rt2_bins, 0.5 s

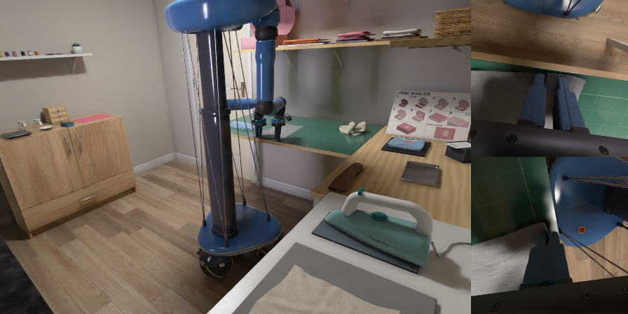R 311 -134 827, -14 0 -99, -99 0 14, 2. L 311 22 815, 0 4 -100, 1 100 4, 15. Base. Camera -1202 -1094 1380, 70 62 -36, 65 -76 -6

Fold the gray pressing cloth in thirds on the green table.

0 128 128 128 128 128 128 241 128 133 128 128 128 128 240 128 128 128
